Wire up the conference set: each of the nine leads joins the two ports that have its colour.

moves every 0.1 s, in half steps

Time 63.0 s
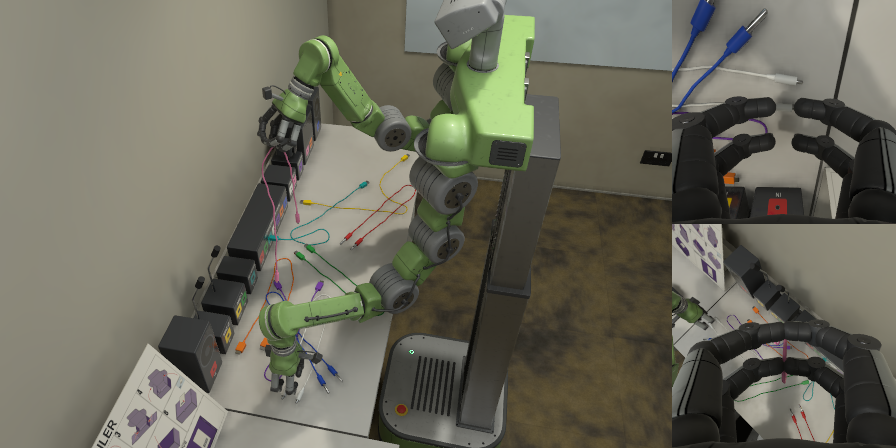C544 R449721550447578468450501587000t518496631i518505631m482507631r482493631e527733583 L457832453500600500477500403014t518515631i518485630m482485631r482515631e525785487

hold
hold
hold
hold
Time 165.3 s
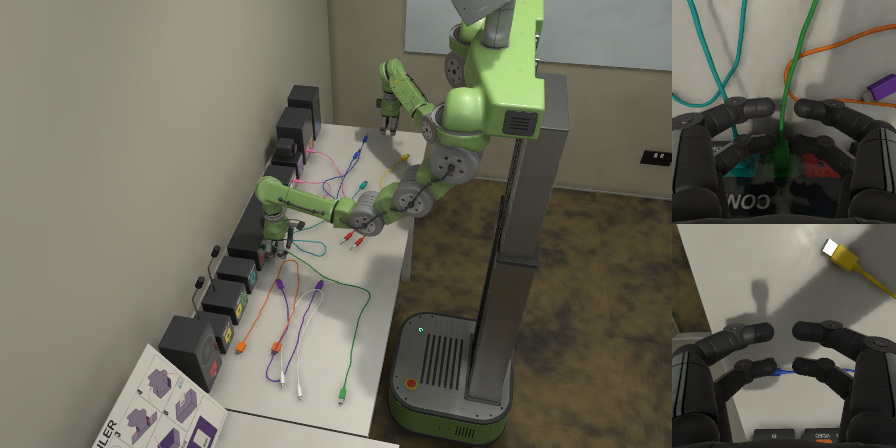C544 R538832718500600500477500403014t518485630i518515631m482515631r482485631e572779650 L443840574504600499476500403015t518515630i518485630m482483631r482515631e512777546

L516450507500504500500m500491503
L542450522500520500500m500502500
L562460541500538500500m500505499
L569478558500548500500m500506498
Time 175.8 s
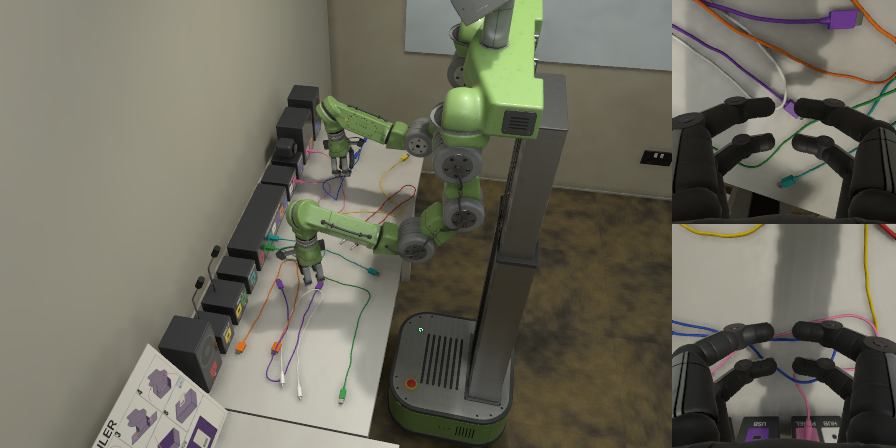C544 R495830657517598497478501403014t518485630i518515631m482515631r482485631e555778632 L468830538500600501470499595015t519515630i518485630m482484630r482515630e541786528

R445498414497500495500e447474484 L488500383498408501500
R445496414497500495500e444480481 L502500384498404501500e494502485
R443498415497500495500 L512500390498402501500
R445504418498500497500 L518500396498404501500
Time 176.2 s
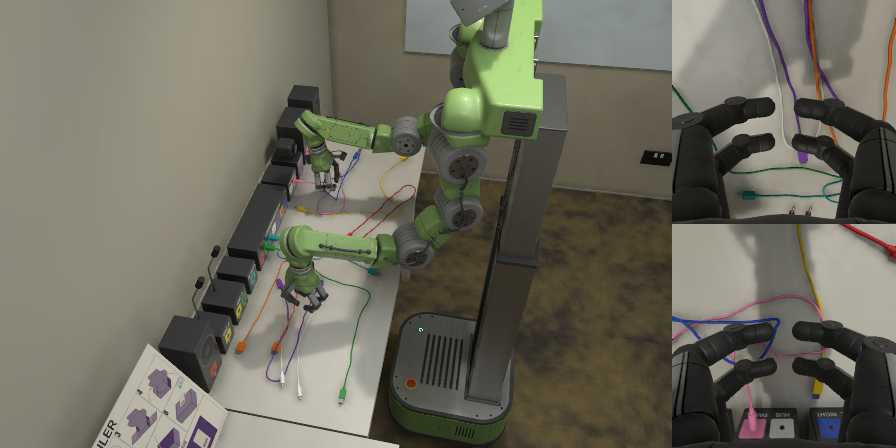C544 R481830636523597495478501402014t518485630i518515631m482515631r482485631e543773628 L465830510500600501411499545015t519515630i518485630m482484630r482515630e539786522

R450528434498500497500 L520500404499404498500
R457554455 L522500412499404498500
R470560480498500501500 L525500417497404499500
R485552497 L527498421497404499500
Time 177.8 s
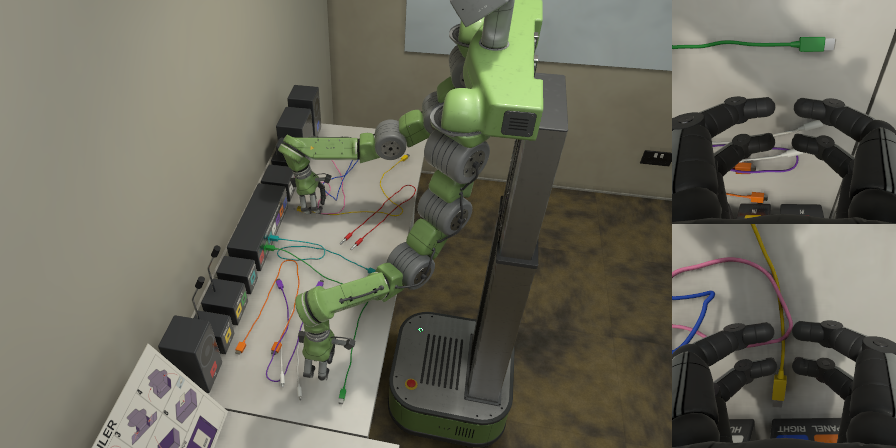C544 R470843625525597494478500402014t518485630i518515631m482515631r482485631e531773625 L477832462500600500477500403015t519515630i518485630m482484630r482515630e537787507

R504500503 L502496503
L503496505
hold
hold
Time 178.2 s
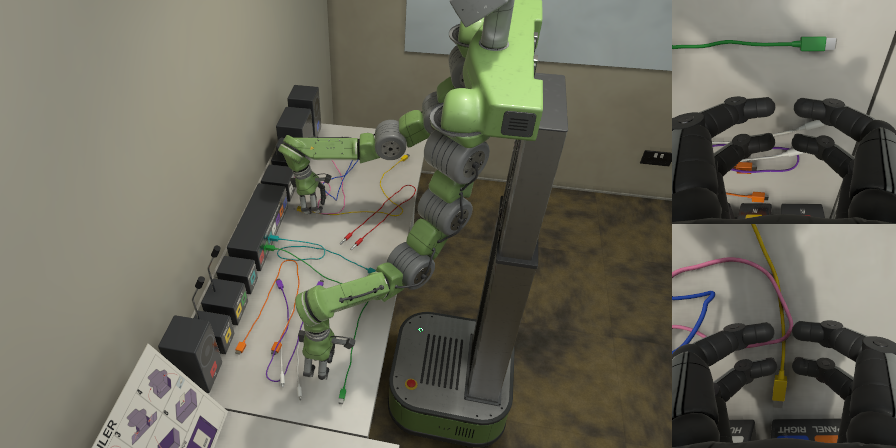C544 R470843625525597495478500402014t518485630i518515631m482515631r482485631e531773625 L477832462500600500477500403015t519515630i518485630m482484630r482515630e537787508

hold
R491504505
R483510510
R481514511
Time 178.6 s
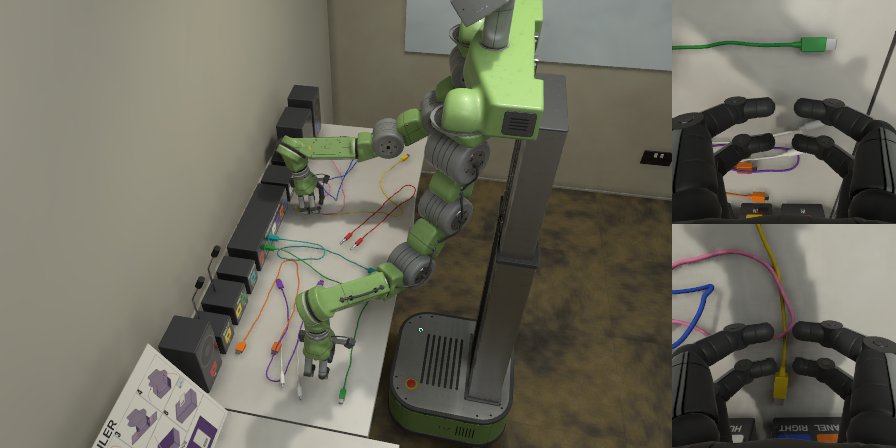C544 R468844626525597494478500402014t518485630i518515631m482515631r482485631e529772626 L477831462500600500477500403015t519515630i518485630m482484630r482515630e537787508

R486520508
R493520504
R499518503
hold
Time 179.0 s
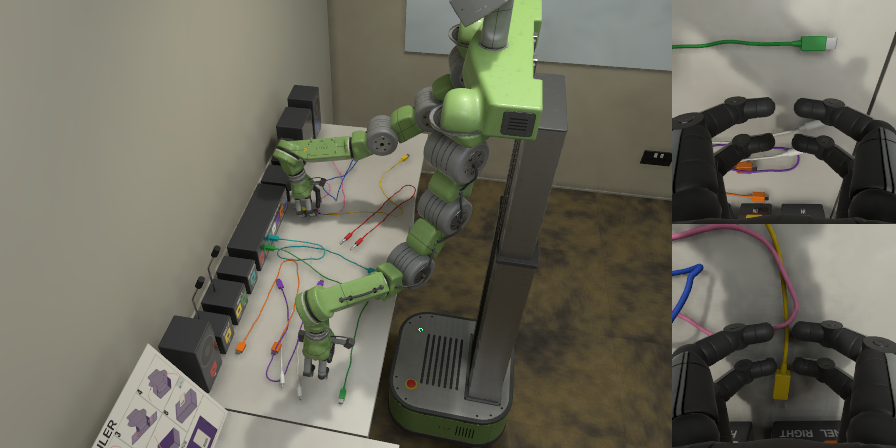C544 R466848627526597495478500402014t518485630i518515631m482515631r482485631e525770626 L477832462500600500477500403015t519515630i518485630m482484630r482515630e537787508

hold
hold
R503500501
hold
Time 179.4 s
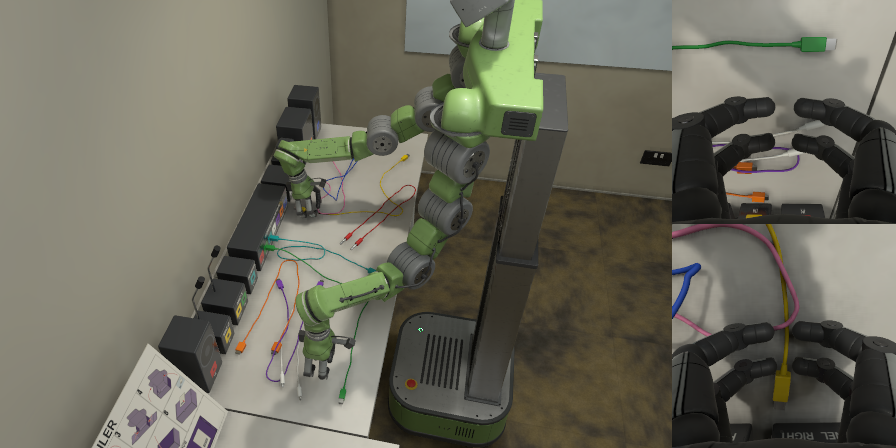C544 R466849627525597494478500402014t518485630i518515631m482515631r482485631e525770626 L477832462500600500477500403015t519515630i518485630m482484630r482515630e537787508

Rt500503500i500497500m500497500r500503500
Rt500505500i500495500m500495500r500505500
Ri500495500m500495500r500505500
Rt500504500i500495500m500495500r500505500
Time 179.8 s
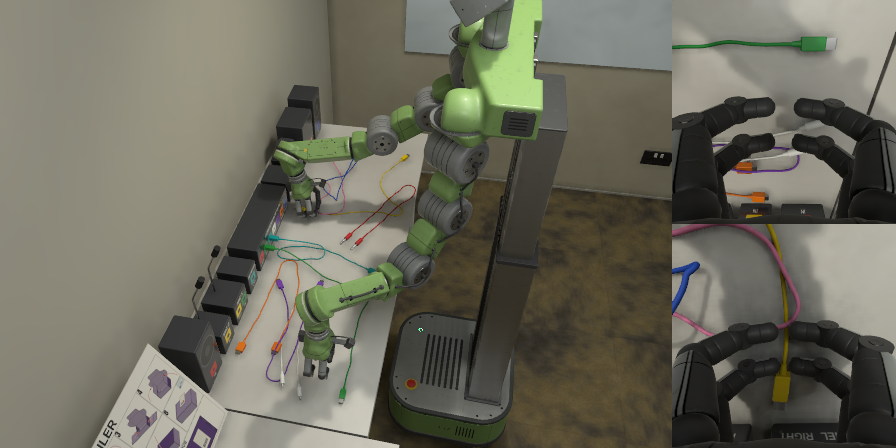C544 R466849627525597495478500402006t518489630i518511631m482511631r482489631e525770626 L477832462500600500477500403015t519515630i518485630m482484630r482515630e537787508

Rt500503500i500495500m500495500r500505500
Rt500503500i500495500m500495500r500502500
Rt500504500i500495500m500500499r500500499
Rt500504500i500494500r500500499
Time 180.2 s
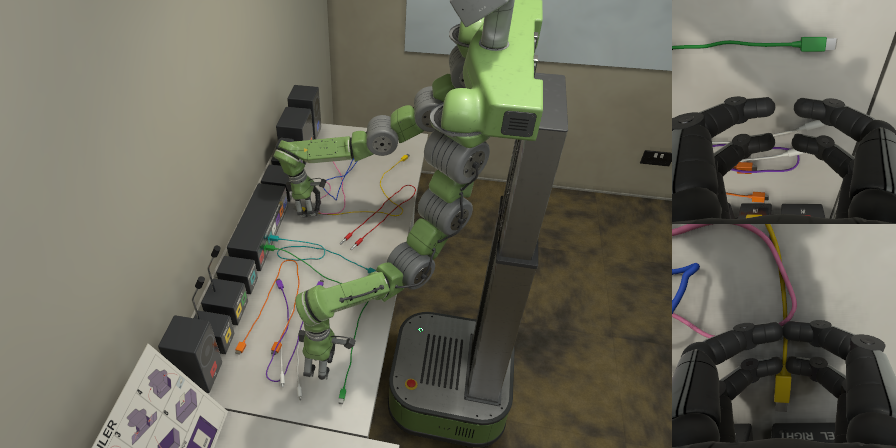C544 R466849627525597495478500402000t518492631i518506631m482509632r482490632e525770626 L477832462500600500477500403015t519515630i518485630m482484630r482515630e537787508

Rt500504500i500494499m500501499
Rt500505500
Rt500506499
hold
Rt500508493i500487491m500490494r500510494
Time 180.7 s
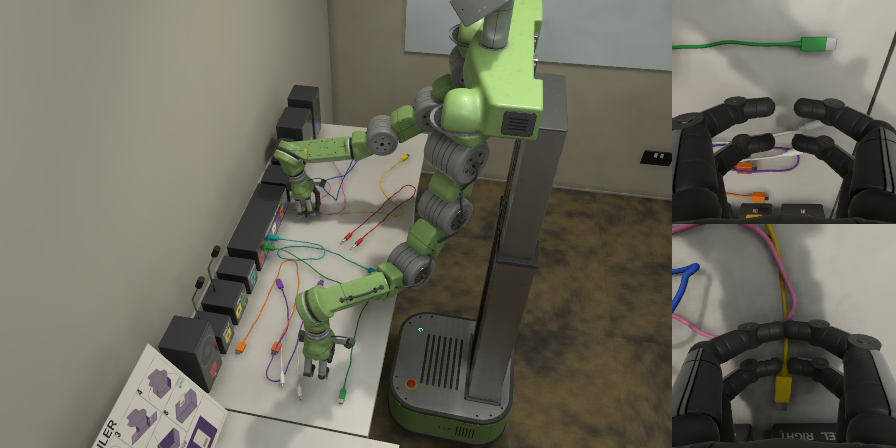C544 R466849627525597495478500402000t518495633i518506633m482510631r482490631e525770626 L477832462500600500477500403015t519515630i518485630m482484630r482515630e537787508

Rt500514488i500477482m500481487r500520487
Rt500516487i500474479m500478485r500522485
Rt501516487i500473479m500478485r500522485
Rt501515488i500474480m500479486r500521486
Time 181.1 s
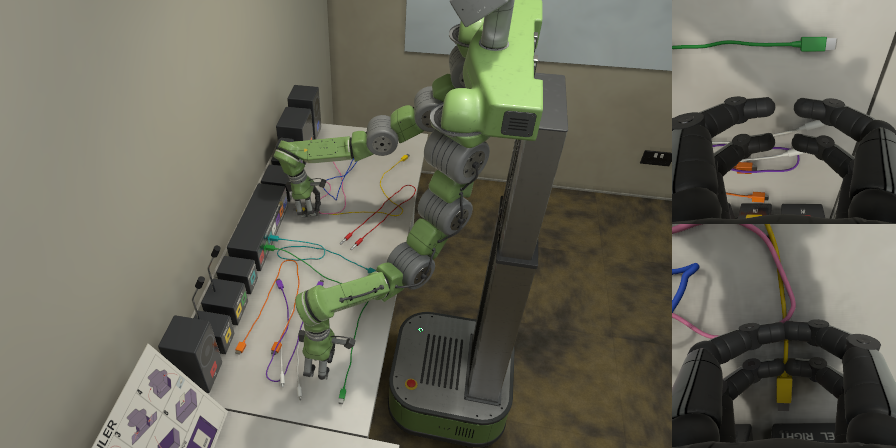C544 R466849627525597495478500402000t518496631i518505632m482508629r482493629e525770626 L477832462500600500477500403015t519515630i518485630m482484630r482515630e537787508

Rt500513490i500478484m500483489r500517489
Rt500510492i500481487m500486491r500514491
Rt500508494i500485490m500490494r500510494
Rt500505496i500489494m500494497r500506497
Rt500505497i500491495m500495498r500504498
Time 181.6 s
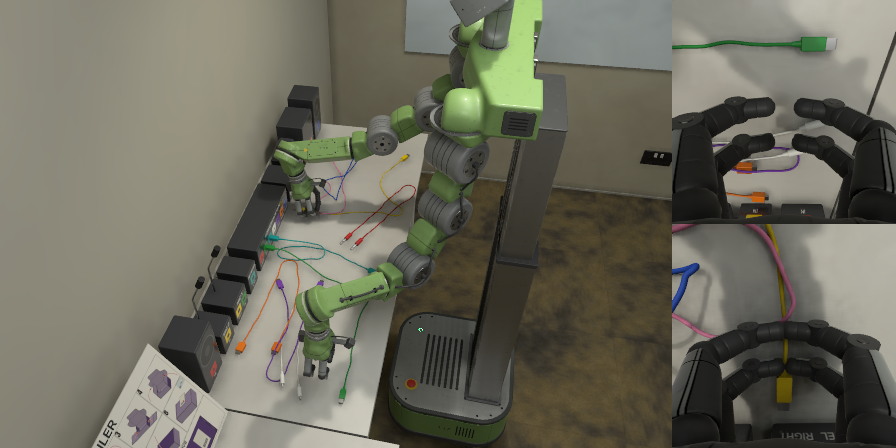C544 R466849627525597495478500402000t519495631i518505632m482508630r482492630e525770626 L477832462500600500477500403015t519515630i518485630m482484630r482515630e537787508

Rt500505497
Rr500505497
R504498503t500506496i500490494m500494497r500506497
R504490503t500507496i500489493m500493496r500507496
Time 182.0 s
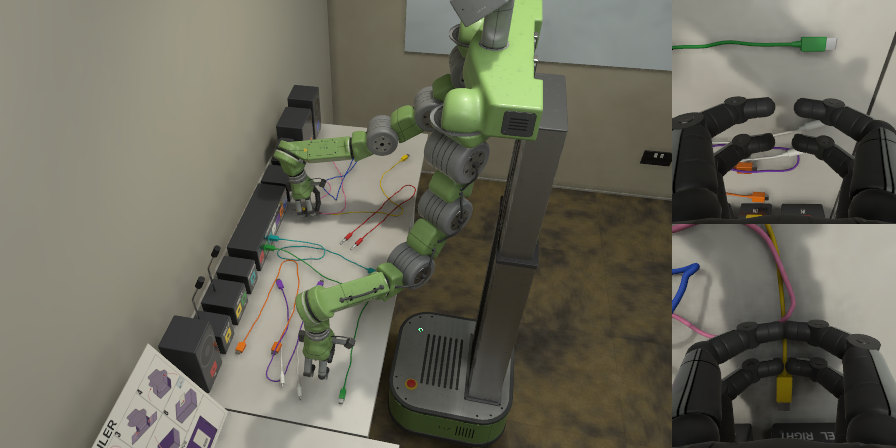C544 R466849627525597495478500402000t519494632i518505632m482508630r482492630e525770626 L477832462500600500477500403015t519515630i518485630m482484630r482515630e537787508

R501480502t500506496i500490494m500495497r500505497
R501470502t500505497i500491495
R503466501
R503476501499500498500
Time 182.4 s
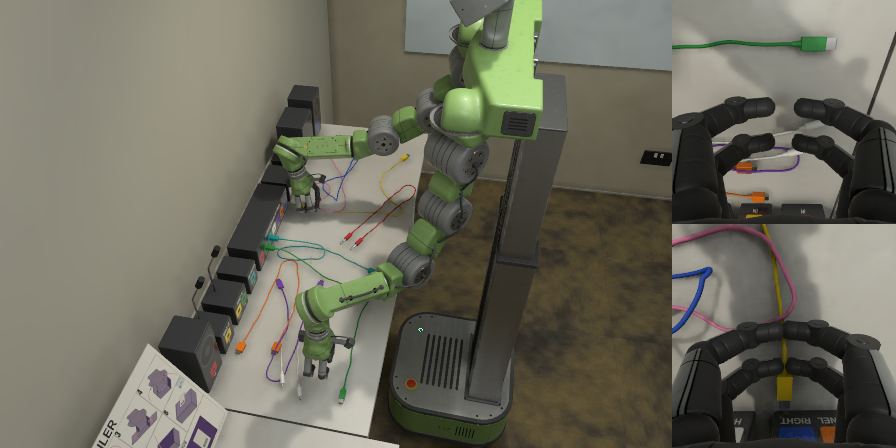C544 R466844627525597494478500402000t519494632i518505632m482508630r482492630e526770626 L477832462500600500477500403015t519515630i518485630m482484630r482515630e537787508

hold
hold
hold
hold
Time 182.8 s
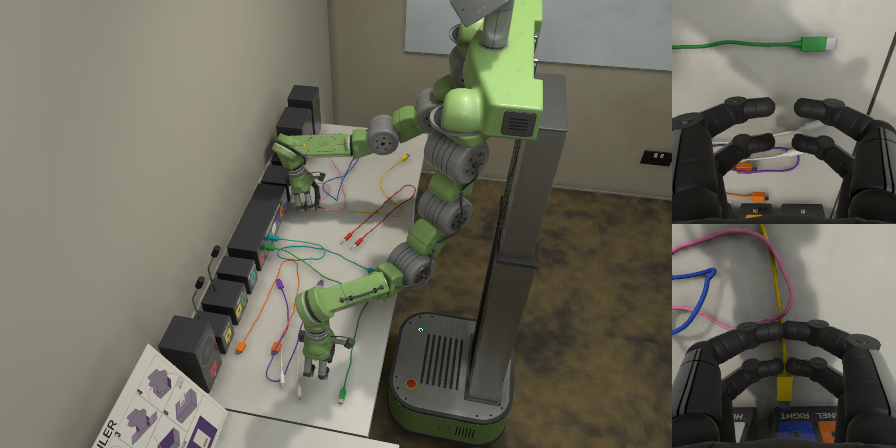C544 R466843627526596494478500402000t519494632i518505633m482508630r482492630e526769626 L477832462500600500477500403015t519515630i518485630m482484630r482515630e537787508

R511470496500498500500
R525444488500492500500
R548438475500468500500
R568446462500442500500
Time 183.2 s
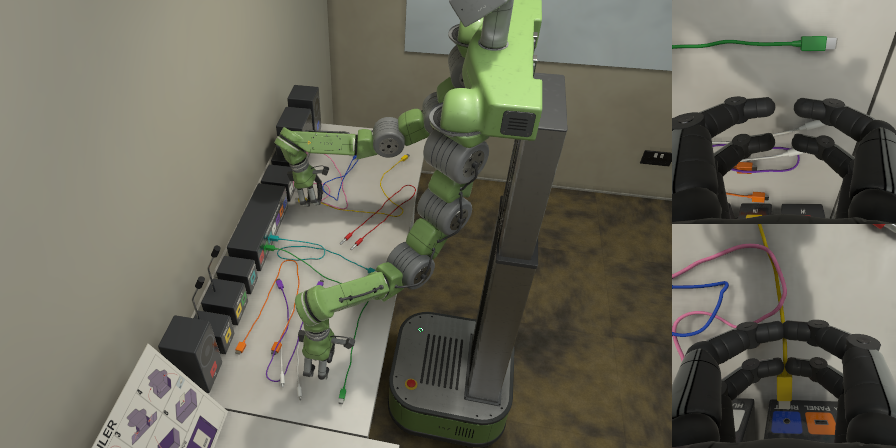C544 R470834625526597497488500401000t519494632i518505633m482508630r482492630e532771624 L477832462500600500477500403015t519515630i518485630m482484630r482515630e537787508

R583468451500424500500
R590488448499416498500
R592498447501410497500
R589500446501404497500
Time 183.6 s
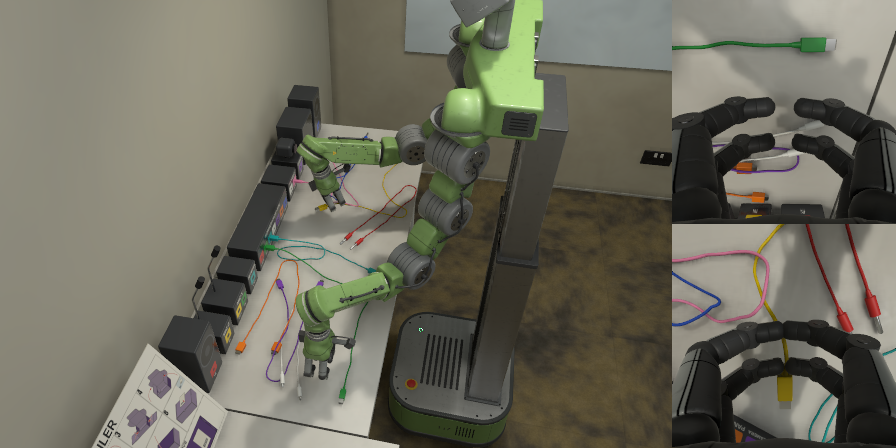C544 R488830614522597512547500412000t519494632i518505633m482508630r482492630e551774617 L477832462500600500477500403015t519515630i518485630m482484630r482515630e537787508

R586502445501402497500
R584500446499402498500
R582500443499406498500
R581502441499408498500
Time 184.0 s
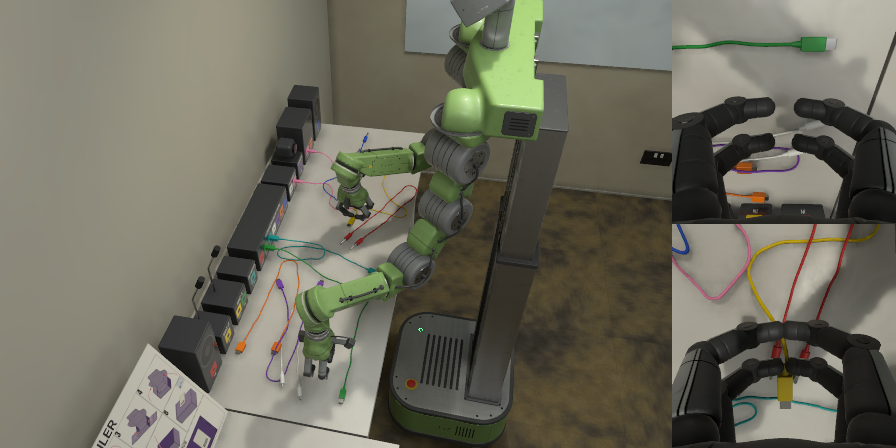C544 R506830601508597525594501466000t519494632i518505633m482508630r482492630e571775616 L477832462500600500477500403015t519515630i518485630m482484630r482515630e537787508

R581506439499414498500
R576518439499422498500e558502525
R556550448499438498500e537510521
R535580460499454498500
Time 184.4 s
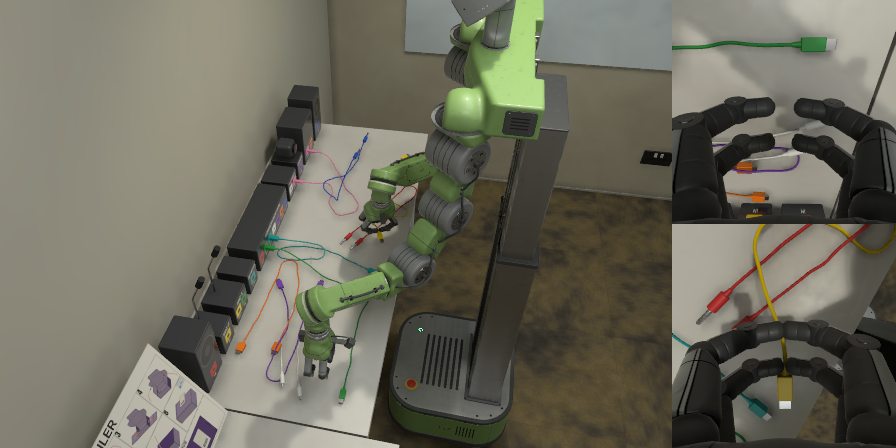C544 R520835589494596526597500524000t519494632i518505633m482508630r482492630e584777621 L477831462500600500477500403015t519515630i518485630m482484630r482515630e537787508

R518582474497476499500
R507564487
R503538496498500501500
hold
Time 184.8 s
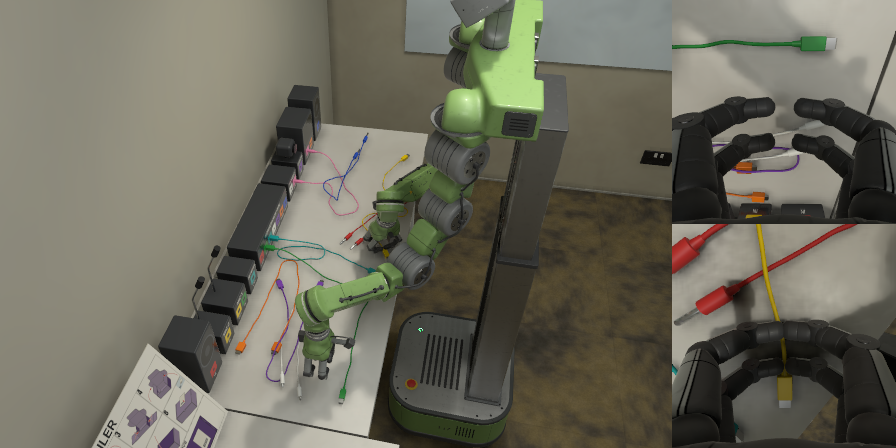C544 R522848585492597525594499534000t519494632i518505633m482508630r482492630e584782621 L477832462500600500477500403015t519515630i518485630m482484630r482515630e537787507

R503500501
hold
hold
hold
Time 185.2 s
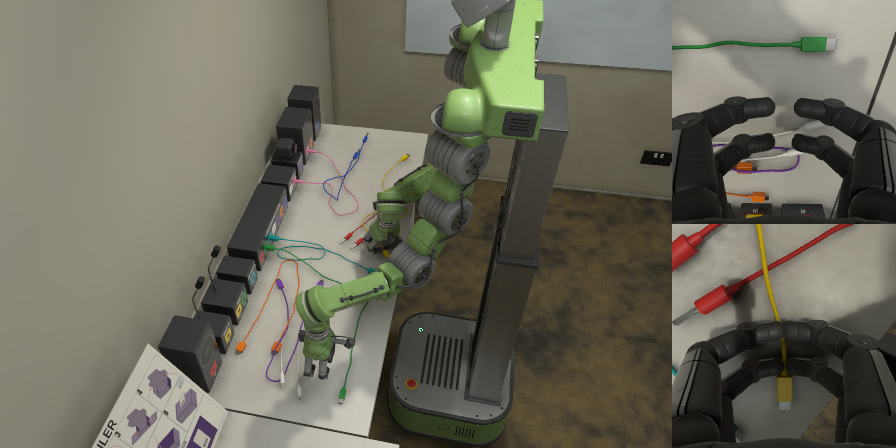C544 R522849584491597524594500535000t519494632i518505633m482508630r482492630e584782621 L477831462500600500477500403015t519515630i518485630m482484630r482515630e537787508

hold
Rt500502497i500495496m500497498r500503498
Rt500496498i500503497m500502499r500498499
Rt500492499i500509498m500506500r500494500
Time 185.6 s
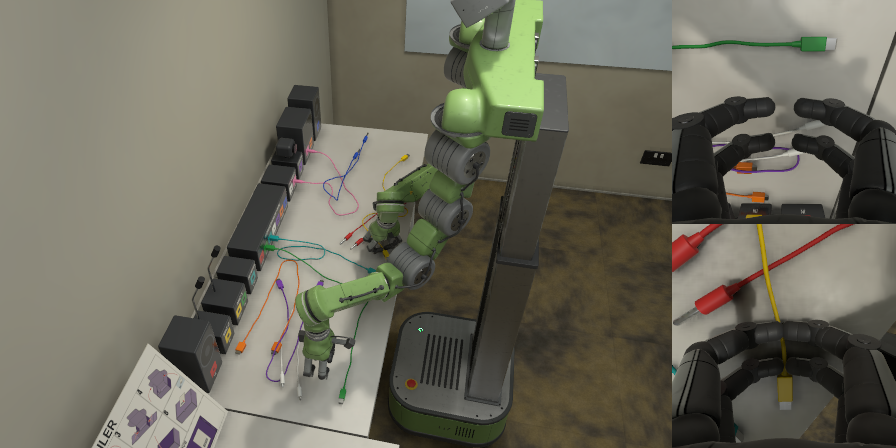C544 R522849584491597524594500534000t519493631i518505632m482509630r482492630e584782621 L477832462500600500477500403015t519515630i518485630m482484630r482515630e537787508

Rt500492500i500510499m500506500r500493500
Rm500505501
hold
Ri500501500r500499500
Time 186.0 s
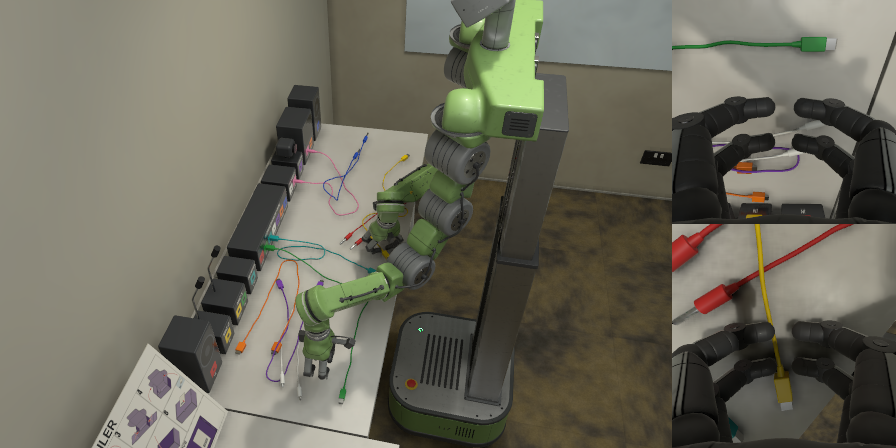C544 R522849584491597524594500534014t519485631i518515631m482515630r482485630e584782621 L477832462500600500477500403015t519515630i518485630m482484630r482515630e537787508

hold
hold
R503496501
R503472501
R502444503500502500500
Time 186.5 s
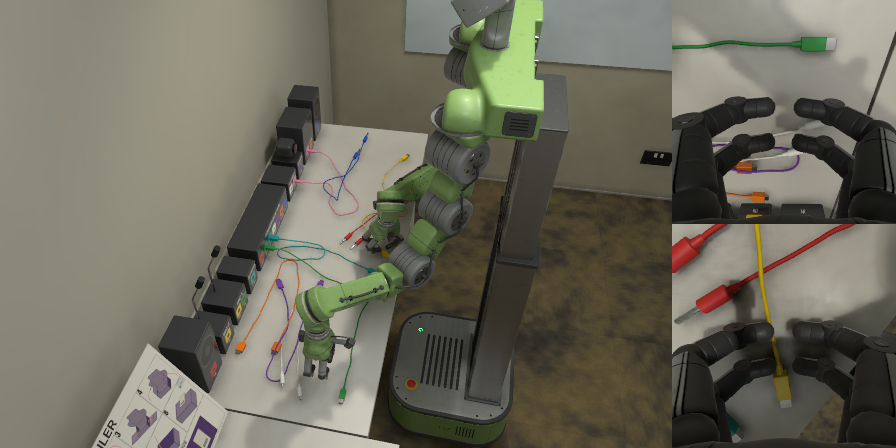C544 R522846584491597524594500534014t519485631i518515631m482515631r482485630e584781621 L477832462500600500477500403015t519515630i518485630m482484630r482515630e537787508

R503420514499518498500
R508410530497538499500
R510434563497560499500
R511470597497576499500
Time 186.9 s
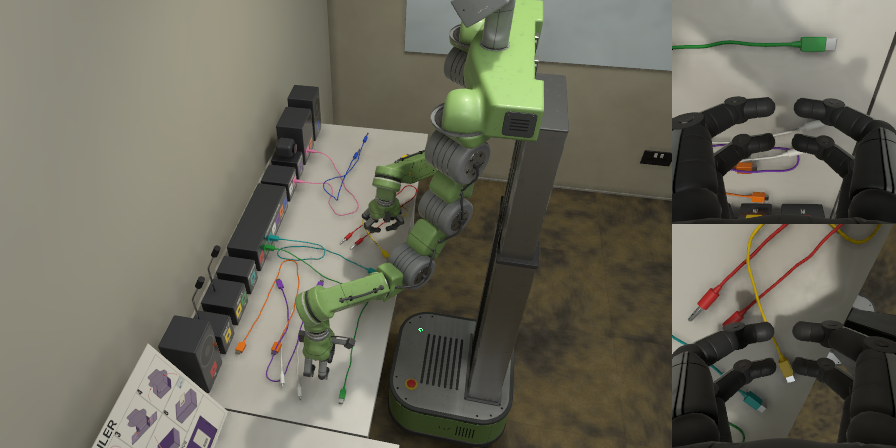C544 R523831589496597524599501516014t519485631i518515631m482515631r482485630e586775623 L477832462500600500477500403015t519515630i518485630m482484630r482515630e537787508

R507492611496586500500
R500500610496592500500
R486502606496592500500
R470502599497588502500
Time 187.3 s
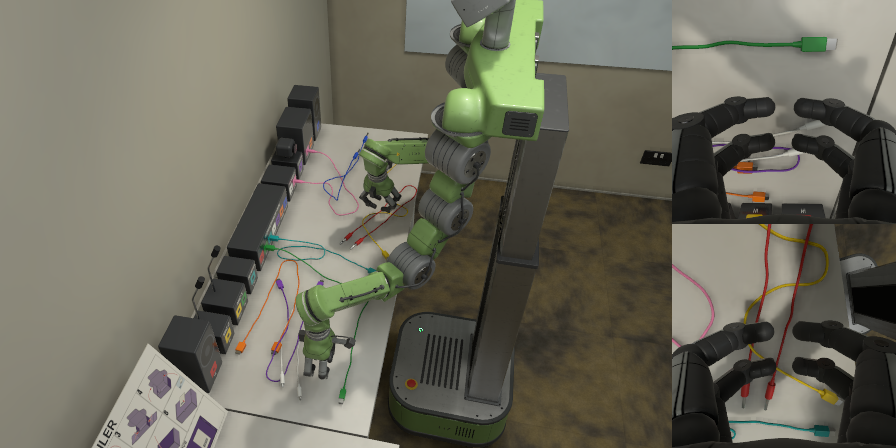C544 R523829614511598516584499446014t519485631i518515631m482515631r482485630e590776624 L477831463500600500477500403015t519515630i518485630m482484630r482515630e537787507

R457502595497584504500
R449502590500580504500
R446502588500578504500
R444500588500576504500
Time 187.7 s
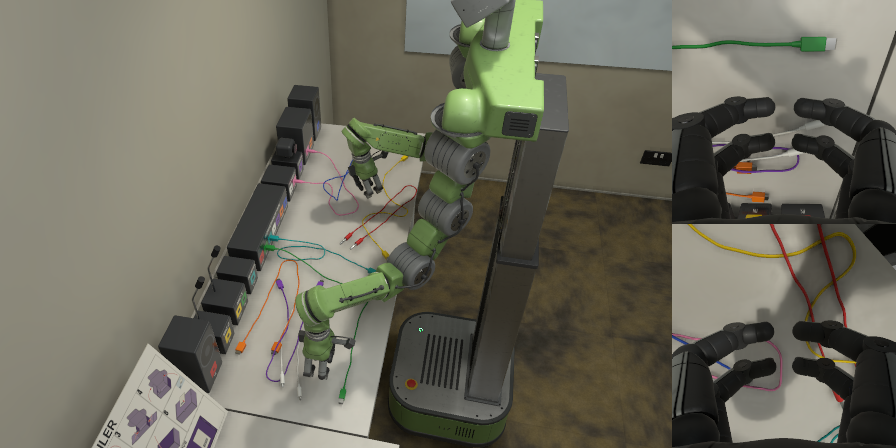C544 R513830633515599505539499408014t519485631i518515631m482515631r482485630e579778623 L477832462500600500477500403015t519515630i518485630m482484630r482515630e537787507

R448500591501578506500
R458500592501580506500
R472500598504586507500
R487500599504590507500
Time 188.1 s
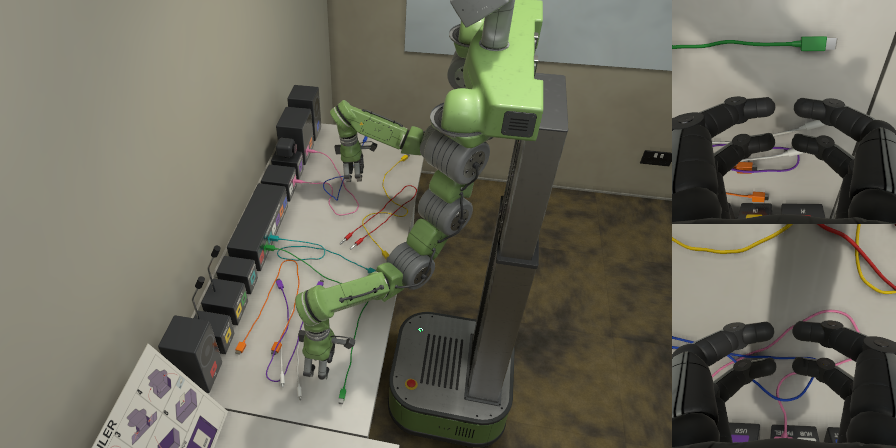C544 R503830653512599497479500402014t519485631i518515631m482515631r482485630e567780629 L477832462500600500477500403015t519515630i518485630m482484630r482515630e537787507

R504500598504592507500
R519498599506594506500e498506529
R529500598507594505500
R533500596507594505500
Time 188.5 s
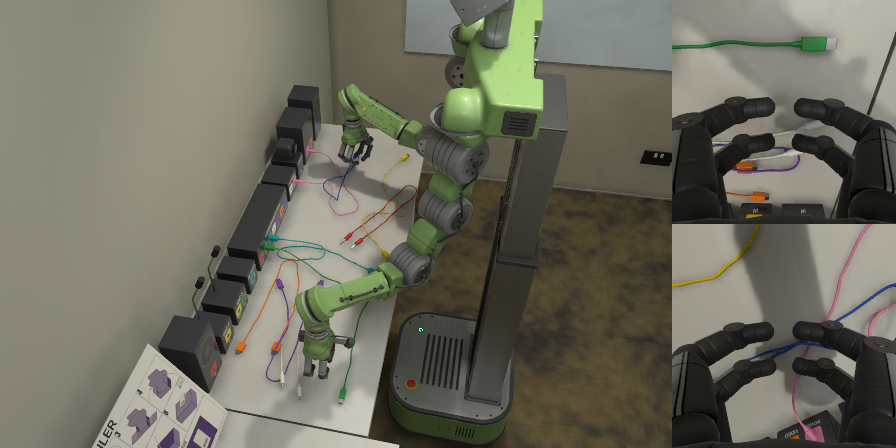C544 R506830674505600494421500439014t519485631i518515631m482515631r482485630e566782635 L477831463500600500477500403015t519515630i518485630m482484630r482515630e537787508

R534500598506594503500
R536502597507590501500
R554504580507582501500
R573504558507572501500
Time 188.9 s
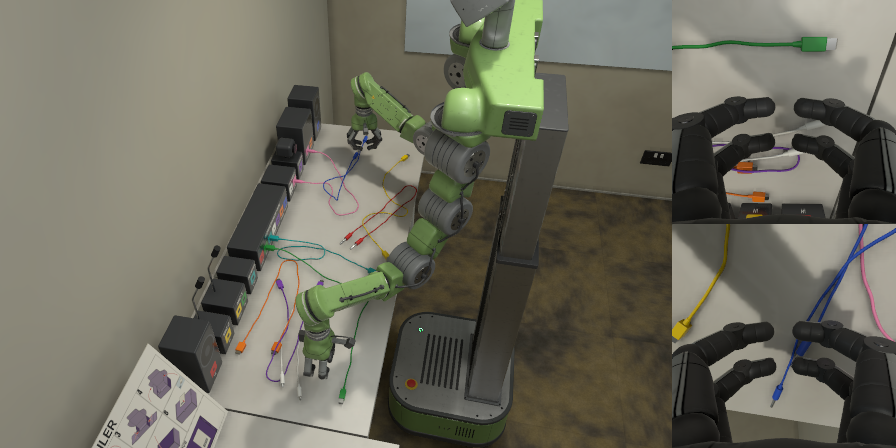C544 R513830692500600497400500495014t519485631i518515631m482515631r482485630e567785641 L477831463500600500477500403015t519515630i518485630m482484630r482515630e537787507

R570502543506552499500
R550502536503532498500
R525500525502514499500
hold
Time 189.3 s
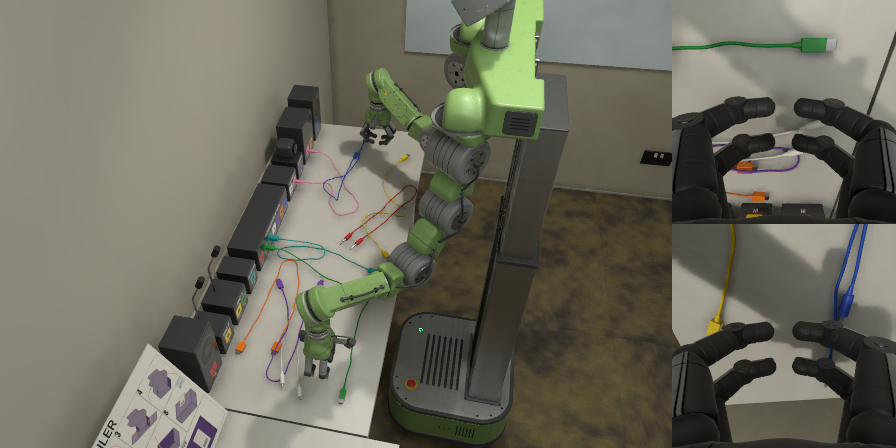C544 R526831701500600500404500529014t519485631i518515631m482515631r482485630e571786642 L477831462500600500477500403015t519515630i518485630m482484630r482515630e537787508

hold
hold
hold
hold
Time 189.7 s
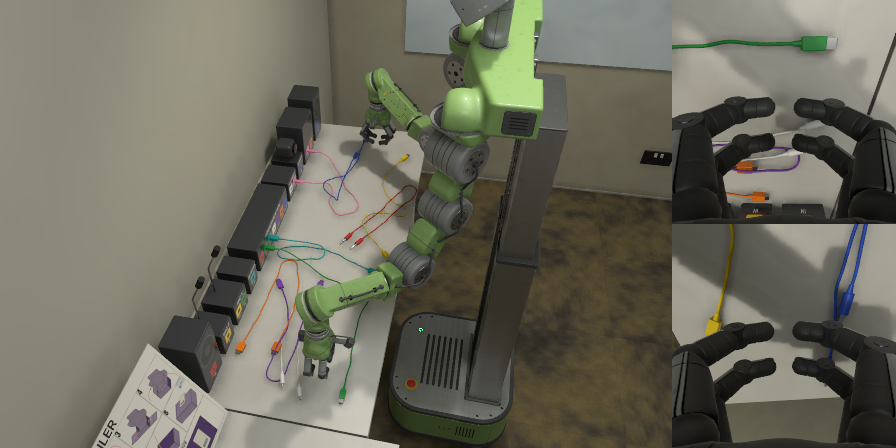C544 R525831702500600500404500529014t519485631i518515631m482515631r482485630e571786642 L477831463500600500477500403015t519515630i518485630m482484630r482515630e537787508

hold
R502500499
hold
hold
R502498499
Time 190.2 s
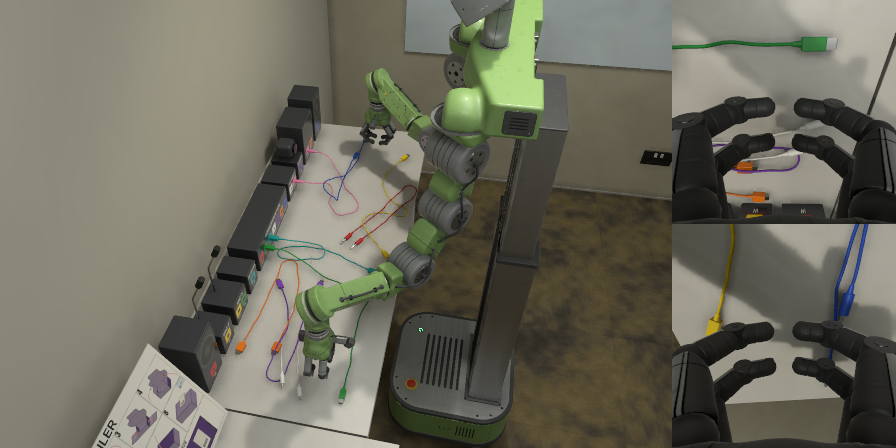C544 R525831701500600500404500529014t519485631i518515631m482515631r482485630e571786642 L477831463500600500477500403015t519515630i518485630m482484630r482515630e537787508

hold
B503499500
B512494500
B525488500
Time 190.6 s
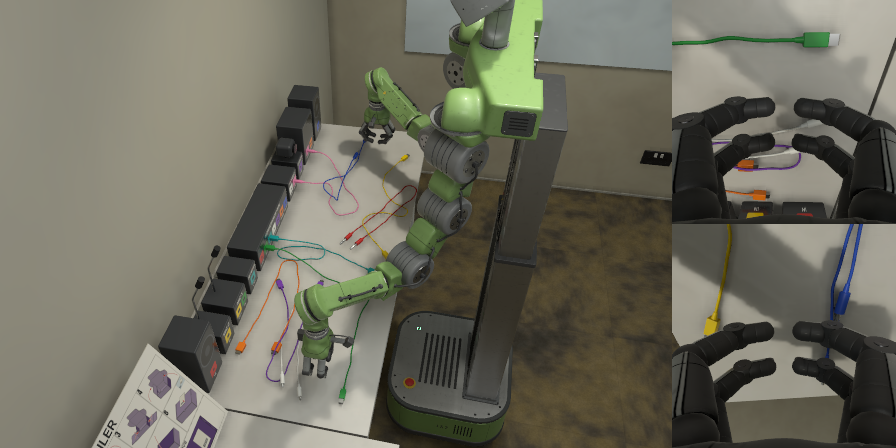C544 R525831702500600500404500529014t519485631i518515631m482515631r482485630e569786643 L476831463499600501477500403015t519515630i518485630m482484630r482515630e535787509

B536484500
B540483500
B535485500
B524490500
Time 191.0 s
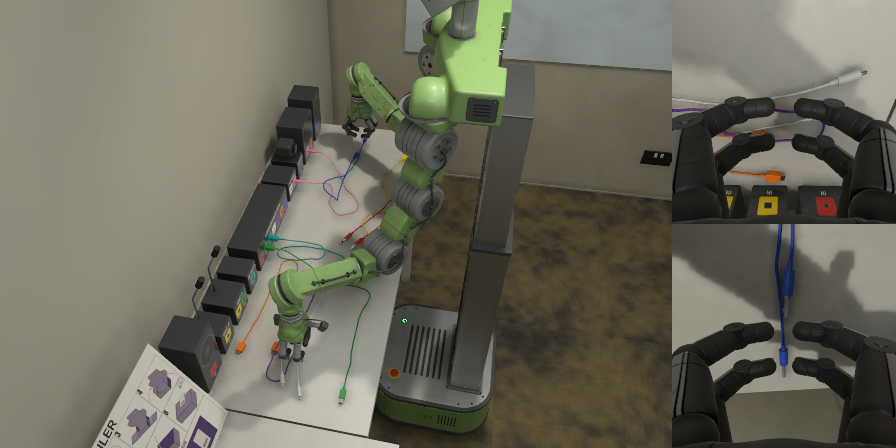C544 R507832715501600499404501529014t519485631i518515631m482515631r482485630e555786654 L459832476500600500477500403015t519515630i518485630m482484630r482515630e522787519

hold
hold
hold
hold
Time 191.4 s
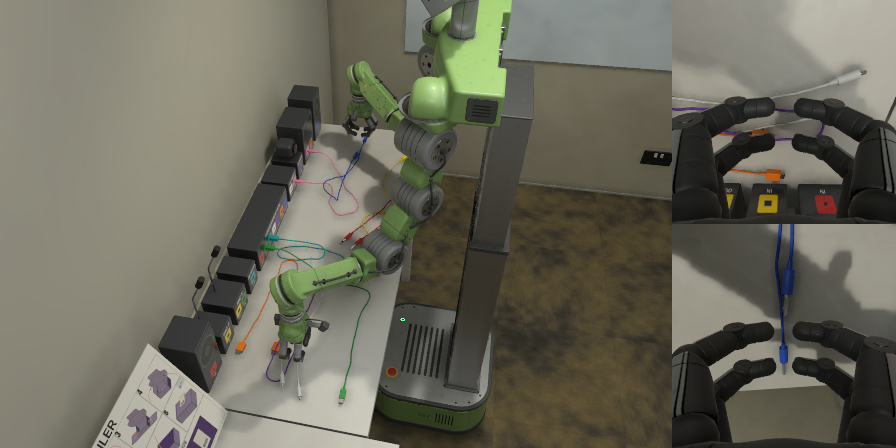C544 R510830713500600500404499529014t519485631i518515631m482515631r482485630e554786654 L461831475499600501477500403015t519515630i518485630m482484630r482515630e520787521

hold
hold
hold
hold
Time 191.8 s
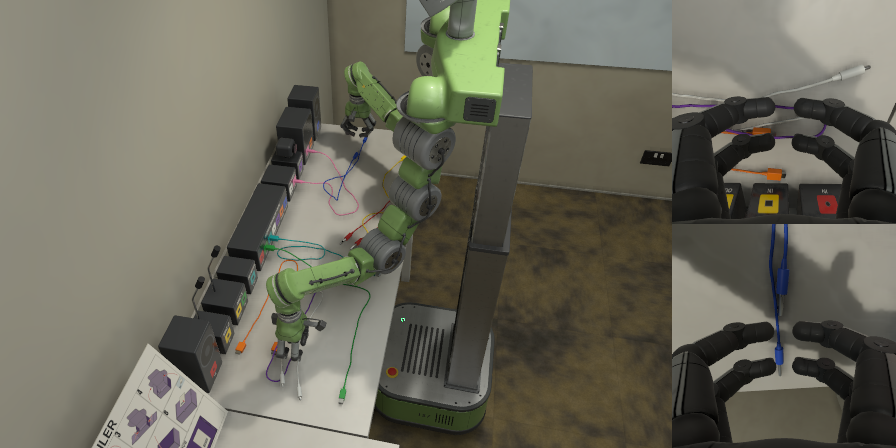C544 R508832715501600500404501529014t519485631i518515631m482515631r482485630e553786655 L459832476500600500477500403015t519515630i518485630m482484630r482515630e520787520

hold
hold
R508500498
R506512499
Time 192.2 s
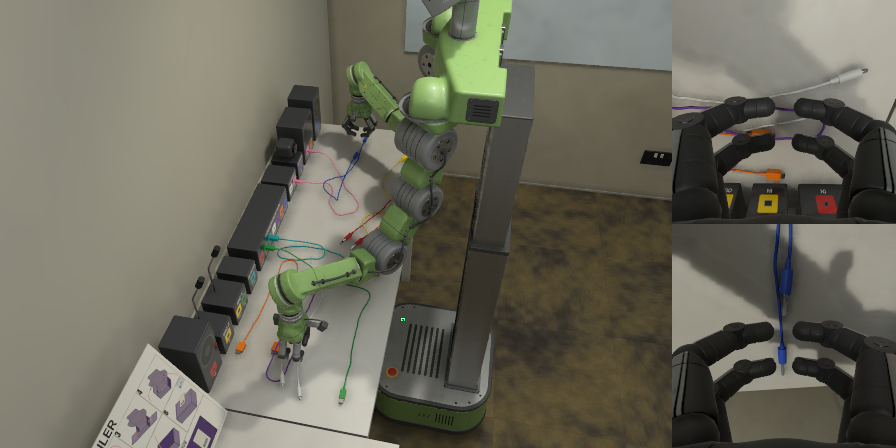C544 R509831714500600500404500529014t519485631i518515631m482515631r482485630e554786655 L460831475500600500477500403015t519515630i518485630m482484630r482515630e520787521

R507536496
R510556492501502502500
R508554493
R505538497
